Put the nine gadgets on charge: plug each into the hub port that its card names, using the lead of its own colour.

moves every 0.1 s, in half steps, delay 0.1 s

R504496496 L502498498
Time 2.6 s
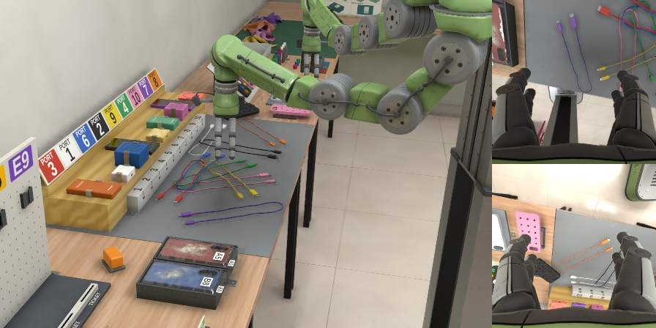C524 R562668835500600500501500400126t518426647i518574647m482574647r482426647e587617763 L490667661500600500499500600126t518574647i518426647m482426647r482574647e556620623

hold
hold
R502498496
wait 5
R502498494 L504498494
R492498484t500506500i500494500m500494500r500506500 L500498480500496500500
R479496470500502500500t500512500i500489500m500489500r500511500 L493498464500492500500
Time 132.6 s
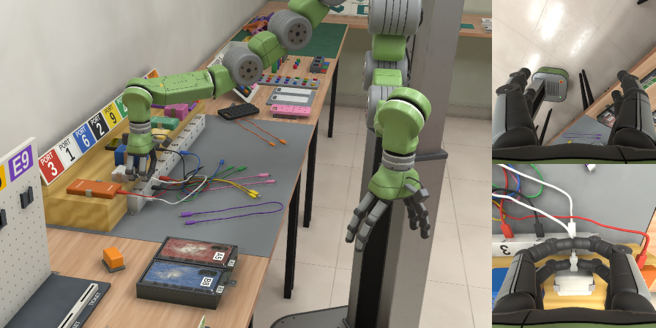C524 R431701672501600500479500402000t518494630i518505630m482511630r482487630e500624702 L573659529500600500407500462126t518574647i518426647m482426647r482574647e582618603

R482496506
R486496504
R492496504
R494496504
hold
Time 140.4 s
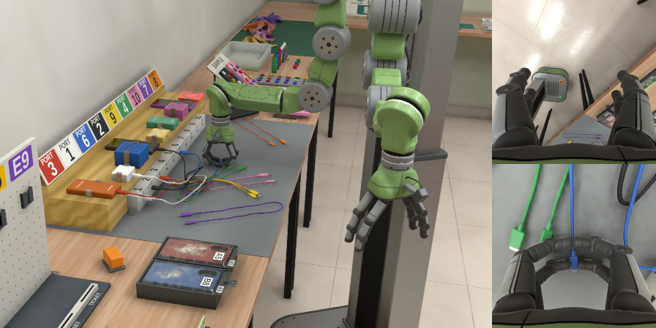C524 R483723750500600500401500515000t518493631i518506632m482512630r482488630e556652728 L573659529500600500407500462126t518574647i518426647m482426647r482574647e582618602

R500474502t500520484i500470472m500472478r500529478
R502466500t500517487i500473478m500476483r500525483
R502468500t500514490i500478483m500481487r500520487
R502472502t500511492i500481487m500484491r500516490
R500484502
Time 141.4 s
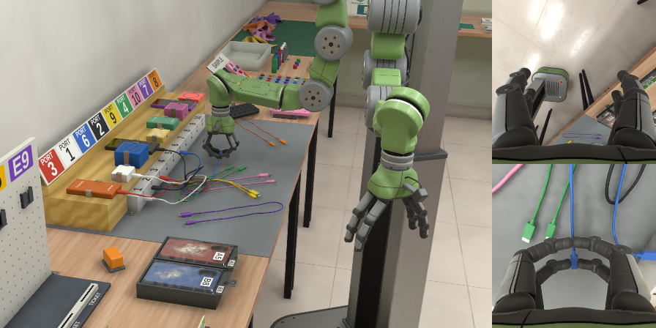C524 R483715750500600501401500515000t518492631i518505632m482512631r482488631e557651727 L573659529500600500407500462126t518574647i518426647m482426647r482574647e582618602

R500470494500488500500
R494458482498478500500
R485450466498468500500
R475450443498452500500
R468458425498440500500t500512491i500480485m500483489r500518489
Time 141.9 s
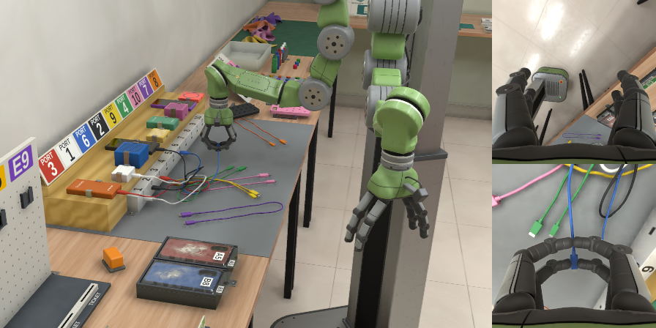C524 R481705744500600500400500496000t518492631i518505632m482512631r482488631e556650728 L573659529500600500407500462126t518574647i518426647m482426647r482574647e582618602

R464468419498434498500t500514489i500477482m500480486r500521486
R466478419496434498500t500516488i500475479m500477484r500523484
R466482419494432498500t500518486i500472476m500474481r500526481
R466486421496432498500t500516488i500474479m500477484r500524484
R466490421496432498500t500518486i500472476m500474481r500526481
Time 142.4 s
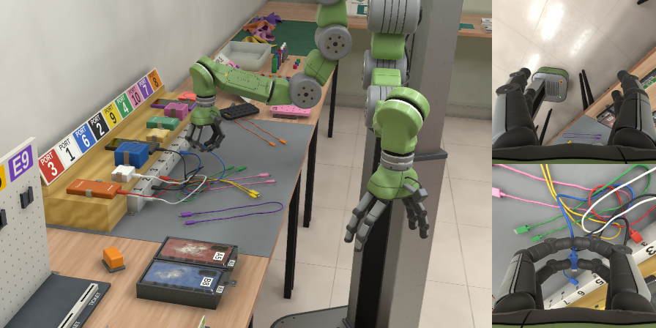C524 R471698721502600499424501435000t518493631i518505632m482511630r482488631e545648726 L573659529500600500407500462126t518574647i518426647m482426647r482574647e582618602

R464494417496432498500m500475481
R456496413496434498500t500519485m500474480
R444498415496436498500t500520483i500470472m500472477r500529477
R428502436496450498500t500522481i500468468m500470474r500531474
R417506458498464500500
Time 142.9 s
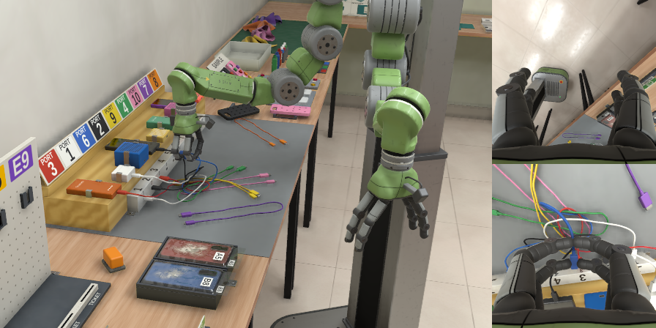C524 R459698701505600498467500405000t518493632i518505632m482511630r482488631e533644721 L573659529500600500407500462126t518574647i518426647m482426647r482574647e582618602

R422506482498482500500
R434504498
R452502507
R468502511
R486500508
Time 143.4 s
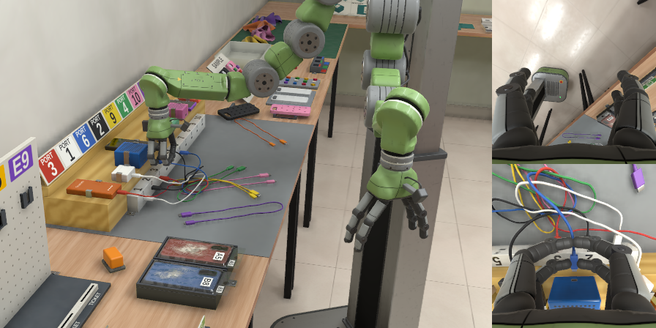C524 R442699697507600498479500402000t518493632i518505632m482512630r482488631e514637716 L572659529500600500407500462126t518574647i518426647m482426647r482574647e582618602

R496498504t500519484i500471474m500473479r500528479
Rt500516487i500475480m500478484r500523484
Rt500512491i500480485m500483489r500518489
R500500502i500481486m500484490r500517490
R494500502
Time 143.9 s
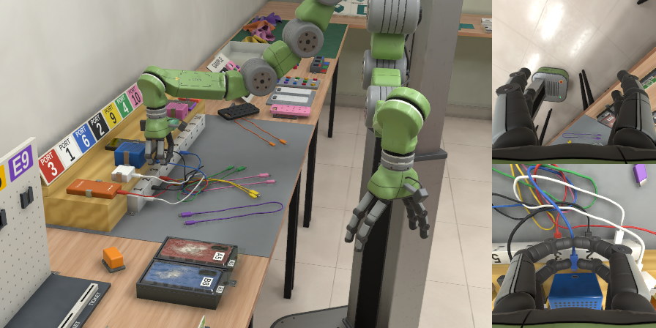C524 R441699698506600498478499402000t518493632i518505632m482511631r482488631e512636716 L573659529500600500407500462126t518574647i518426647m482426647r482574647e582618602

R488500504
R486498504
R490498504
R492498504
R494500504
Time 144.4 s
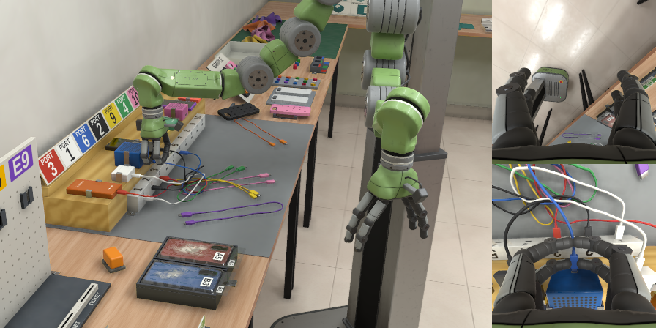C524 R438699698506600498478499402000t518493632i518505632m482511631r482488631e510634716 L573659529500600500407500462126t518574647i518426647m482426647r482574647e582618602

R490500504
R488498504
R486498506t500514489i500478483m500481487r500520487
R484498506t500516488i500475480m500478485r500523484
R480498506t500518486i500473477m500475482r500525482
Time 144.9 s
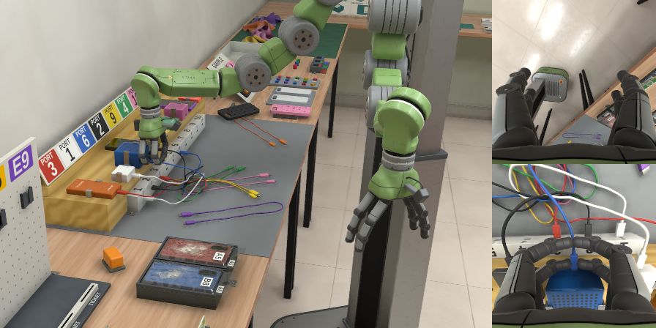C524 R436700698506600498478499402000t518493632i518505632m482511631r482488631e507633716 L573659529500600500407500462126t518574647i518426647m482426647r482574647e582618602

R480498506t500520484i500471474m500473479r500528479
Rt500521481i500469470m500471476r500530475
Rt500522480i500467468m500469474r500532474
R488498506
R494498504
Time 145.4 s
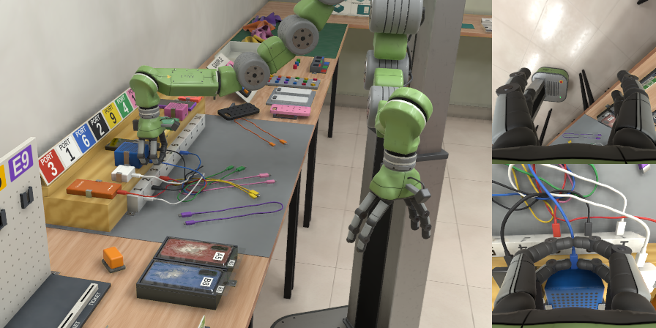C524 R436700699507600498478499402000t518493632i518505632m482511630r482488631e506632716 L574659529500600500407500462126t518574647i518426647m482426647r482574647e582618602

hold
R494498504
hold
hold
Rt500520483i500470472m500472478r500529477
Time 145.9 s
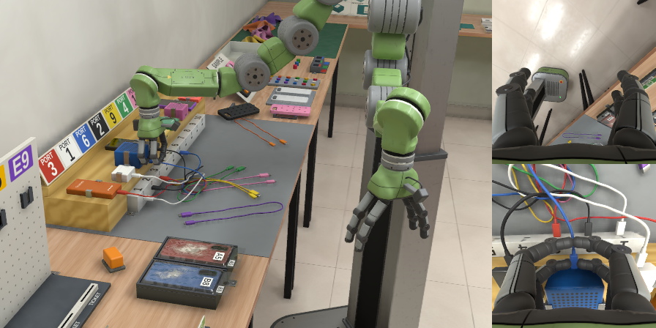C524 R436700699506600498478499402000t518493632i518505632m482511631r482488631e507632716 L573659529500600500407500462126t518574647i518426647m482426647r482574647e582618602

Rt500508491i500485486m500484489r500517488
Rt500494498i500506496m500501498r500500498
Rt500488500i500514498m500508500r500493500
Rt500487500i500516499m500509500r500492500
Rt500492501i500512502m500509501r500492501
Rt500498500i500504501m500507501r500494501
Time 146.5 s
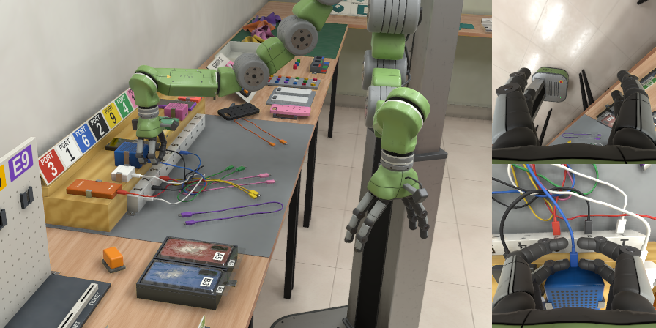C524 R435700699506600498478499402016t518483631i518515630m482516630r482484630e506632716 L572659529500600500407500462126t518574647i518426647m482426647r482574647e582618602

hold
R504490502t500499500i500501500m500506501r500495500
R510480500r500497500
R524472497m500501500r500500499
R544466493i500501500m500497500r500502500
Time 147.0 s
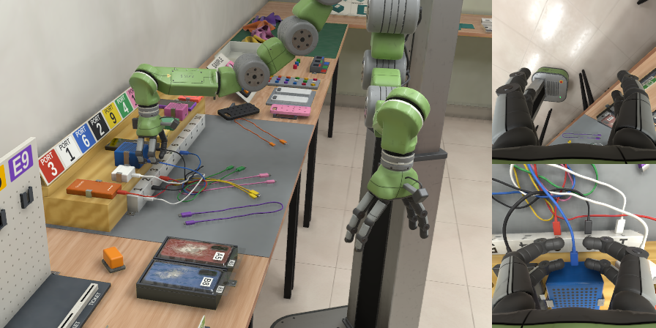C524 R435698699506600498478499402024t518480631i518520630m482524631r482476631e507633716 L573659529500600500407500462126t518574647i518426647m482426647r482574647e582618602

R568468490500502500500
R588474490500508500500r500502500
R596488506502524500500
R591500528502544500500
R575510548500558500500
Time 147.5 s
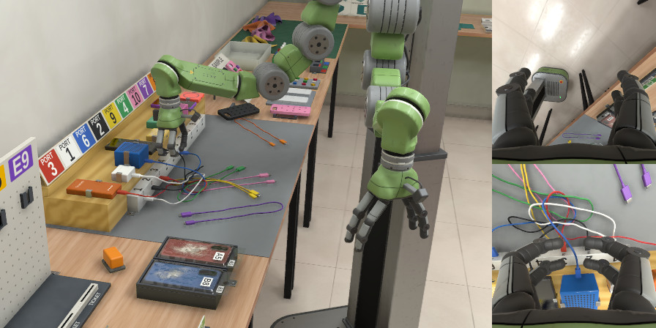C524 R453691697504600498471500404026t518479631i518521631m482522631r482479631e524640718 L573659529500600500407500462126t518574647i518426647m482426647r482574647e582618602

R557516561500566500500
R543518563500566500500
R537518559502566500500
R539516553502566500500
R541514549502564500500
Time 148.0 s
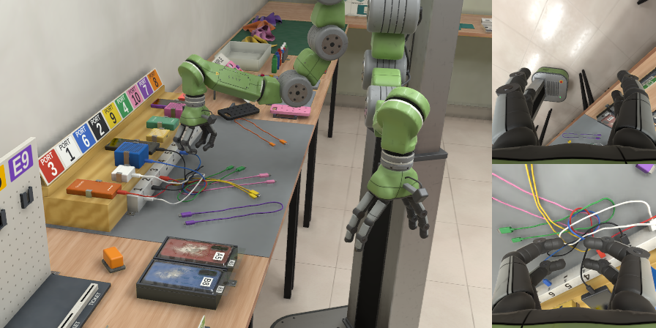C524 R467694711502600497424499435026t518479631i518521631m482521631r482479631e541647724 L573659529500600500407500462126t518574647i518426647m482426647r482574647e582618602

R545512547502564500500
R545512547502566500500
R547512545504566500500
R549512543504564500500
R553512541502564500500
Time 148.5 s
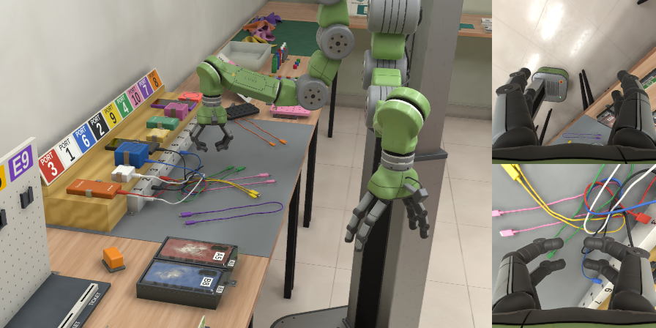C524 R478698723500600498401499489026t518479631i518521631m482521631r482479631e554650727 L573659529500600500407500462126t518574647i518426647m482426647r482574647e582618602

R555514543502566500500
R557522543502564500500
R555534541502560498500
R547546535500552498500
R533552525500542500500
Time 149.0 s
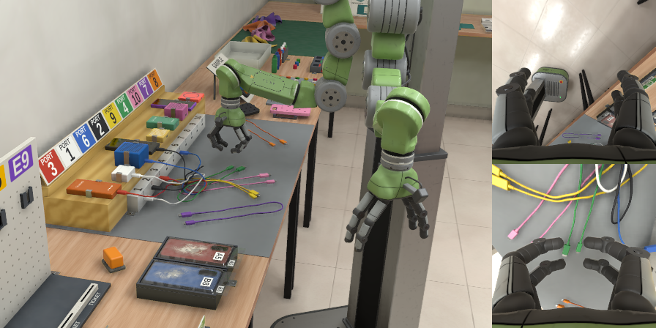C524 R492703733499600500410500544026t518479631i518521631m482521631r482479631e569650726 L573659529500600500407500462126t518574647i518426647m482426647r482574647e582618602

R518548516502528500500
R508536508
R502522502
R502510500
hold
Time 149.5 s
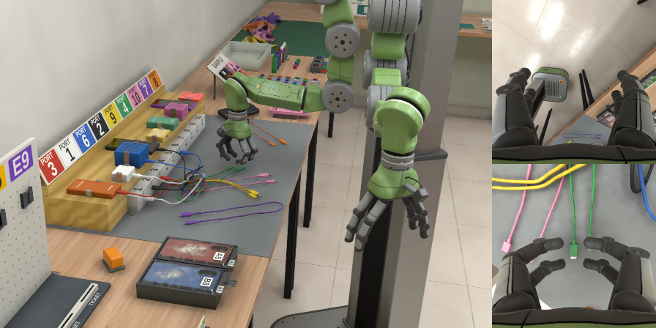C524 R497714737500600500422500563026t518479631i518521631m482521631r482479631e573650725 L573659529500600500407500462126t518574647i518426647m482426647r482574647e582618602

hold
hold
R502512500498494500500
R504526500498490500500
R504532500500492500500
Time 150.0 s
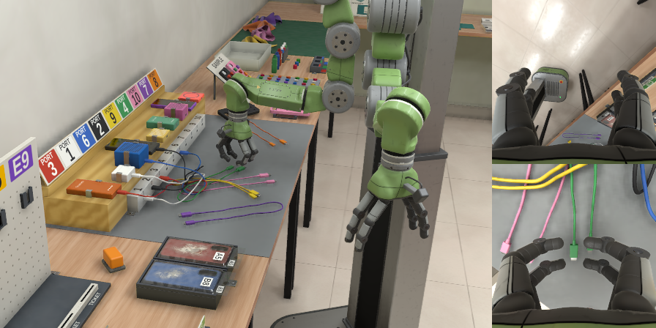C524 R497716736500600500420500560026t518479631i518521631m482521631r482479631e573651725 L573659529500600500407500462126t518574647i518426647m482426647r482574647e582618602

R502528500
R502520500
R504514502
R506508500
R506506498
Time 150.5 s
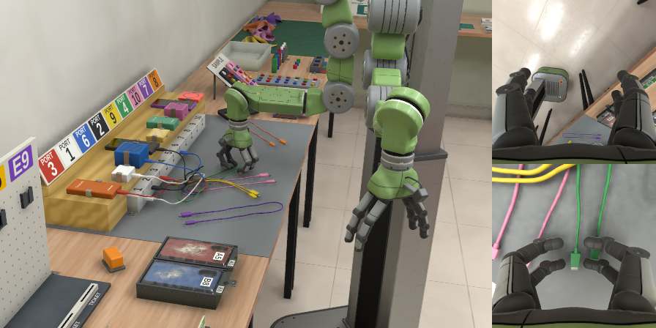C524 R498721736500600500419500558026t518479631i518521631m482521631r482479631e573651725 L573659529500600500407500462126t518574647i518426647m482426647r482574647e582618602

R508506496
R510506496
R508506496e508508500
R506506498e506510500
Re502508500
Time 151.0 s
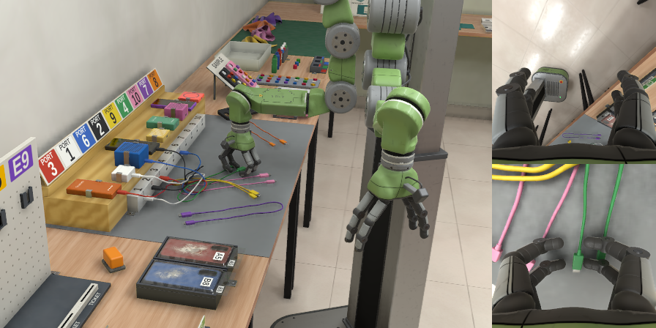C524 R499723735500600500419500558026t518479631i518521631m482521631r482479631e575651725 L573659529500600500407500462126t518574647i518426647m482426647r482574647e582619602

R502504502
Rt500502500i500497500m500498500r500503500
Rt500504500i500495500m500496500r500505500
Rt500504500m500496500r500505500
Rt500504500i500495500m500496501r500505500
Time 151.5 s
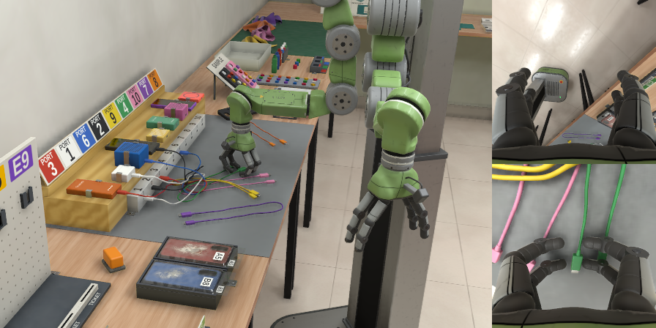C524 R500723735499600501419499558022t518481631i518519631m482519630r482481631e576652725 L573659529500600500407500462126t518574647i518426647m482426647r482574647e582619602

Rt500503500i500495500m500496501r500505500
Rt500503500i500495500m500496501r500505500
Rt500503500i500495500m500495500r500505500
Rt500504500i500495500m500500499r500500499
Rt500504500i500495500
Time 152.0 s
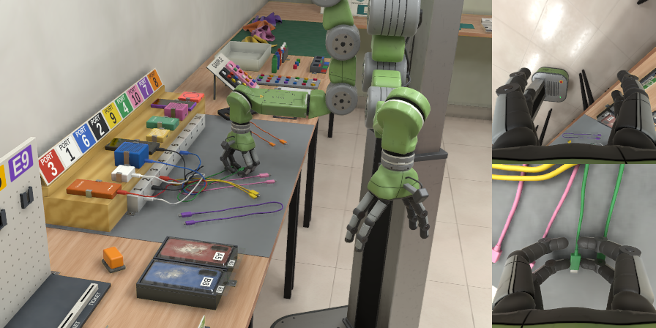C524 R499723735499600501419499558010t518486631i518512631m482516631r482487631e576652725 L573659529500600500407500462126t518574647i518426647m482426647r482574647e582619602

Rt500504499i500495499m500500499r500499499
Rt500504500i500495500
Rt500504500i500495500m500500501
Rt500503500i500495500
Rt500504499i500494499
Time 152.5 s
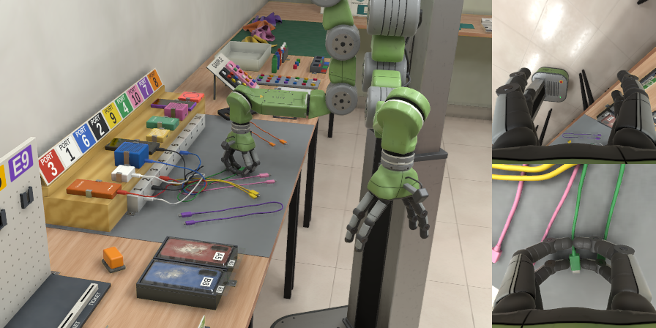C524 R500723735499600501419499558000t518492631i518506631m482517630r482486630e576652725 L573659529500600500407500462126t518574647i518426647m482426647r482574647e582619602

Rt500505499i500494499
Rt500501498i500497498m500499499r500501500
Rt500509493i500485489m500486493r500513493
Rt500517486i500474478m500475484r500524484
R502502500t500522481i500469469m500469477r500530476
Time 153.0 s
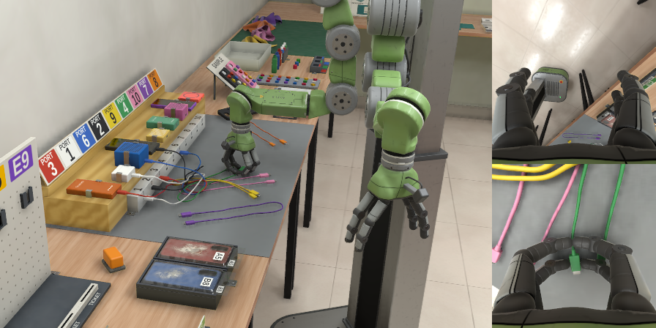C524 R500723735499600500419499558000t518492632i518505632m482516629r482488630e576652725 L573659529500600500407500462126t518574647i518426647m482426647r482574647e582619602

R502496500
R502486500i500468470m500471478
R500474502
R502468502
R502468502
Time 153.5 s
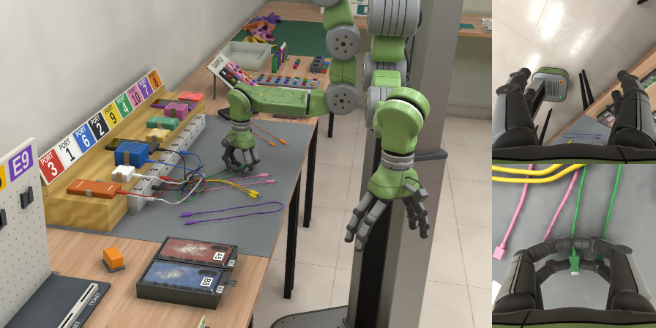C524 R500720734500600500419500558000t518492631i518505632m482514629r482487630e576652725 L573659529500600500407500462126t518574647i518426647m482426647r482574647e582619602

R500474502
R500484502
hold
hold
hold
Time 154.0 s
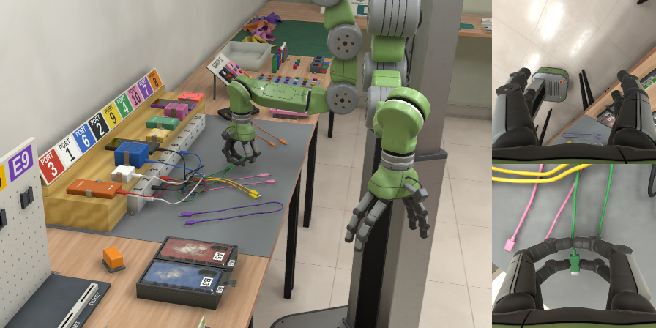C524 R500715735500600500419500558000t518492631i518505632m482514629r482487630e576651725 L573659529500600500407500462126t518574647i518426647m482426647r482574647e582619602

hold
R500490502498492500500
R498480502498482500500
R494472502500470500500
R488468500500460500500
R478470499498450500500
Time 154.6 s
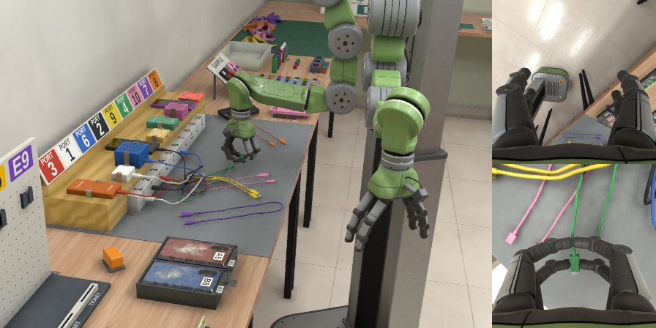C524 R499711735500600500412500548000t518492631i518505632m482514629r482487630e576651725 L573659529500600500407500462126t518574647i518426647m482426647r482574647e582619602

R468476499498442500500
R464484499498436500500
R462490499496434500500
R462496497496434500500
R464498497496434500500
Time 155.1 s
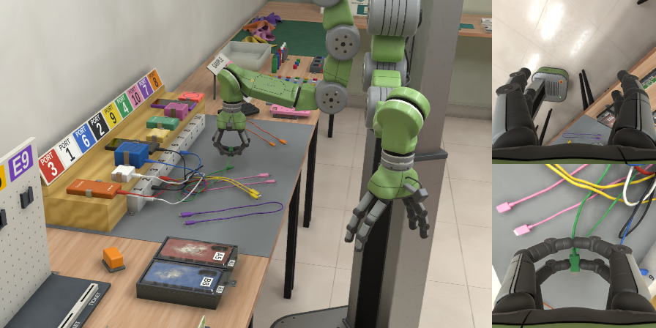C524 R491706734500600498400500498000t518492631i518505632m482514629r482487630e567652726 L573659529500600500407500462126t518574647i518426647m482426647r482574647e582619602

R466500495496434498500
R466502493496434498500
R466504489496434498500
R468506487496434498500
R468508483498434498500
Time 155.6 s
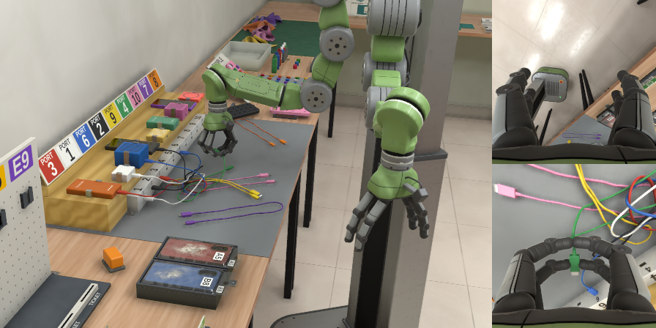C524 R482706732504600495418501442000t518492631i518505632m482514629r482487630e556651727 L573659529500600500407500462126t518574647i518426647m482426647r482574647e582619602

R468510481498436498500
R465514479498434498500
R459518479498436498500
R445522477500450498500
R436526480500468498500
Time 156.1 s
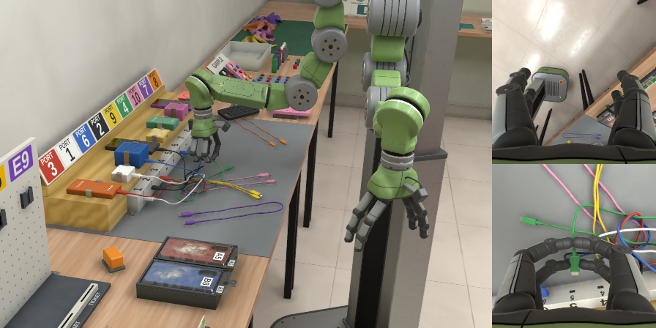C524 R472710726509600498464501407000t518492631i518505632m482514629r482487630e544650727 L573659529500600500407500462126t518574647i518426647m482426647r482574647e582619602

R436528484
R444524487498496500500
R460518493
R474510497
R488504500
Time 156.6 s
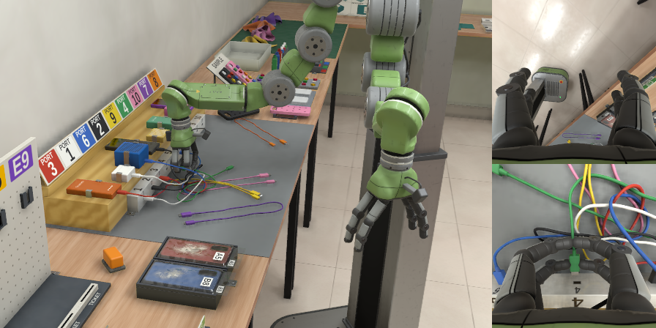C524 R457717722511599499479501402000t518492631i518505632m482514629r482487630e527647726 L572659529500600500407500462126t518574647i518426647m482426647r482574647e582619602

R496500500500500502500
hold
hold
hold
R494500502
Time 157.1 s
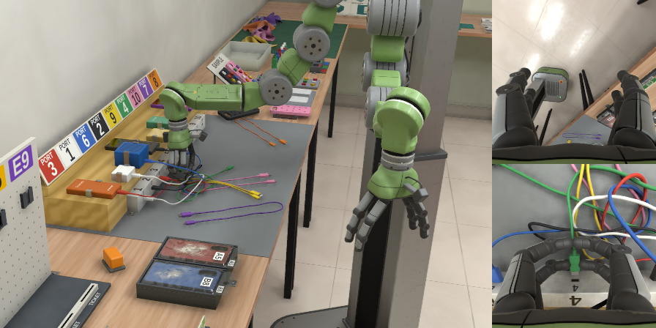C524 R456717722510599499479501402000t518492631i518505632m482514629r482487630e526646726 L573659529500600500407500462126t518574647i518426647m482426647r482574647e582619602

R488498504
R488498504
R490498504
R492500504
R490498504
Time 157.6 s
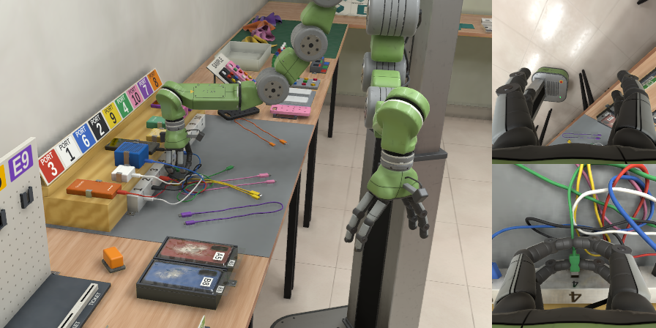C524 R453717723510599499479501402000t518492631i518505631m482514629r482487630e523645726 L573659529500600500407500462126t518574647i518426647m482426647r482574647e582619602

R488498504
R488498504
R484498504
R478498507
R474496507
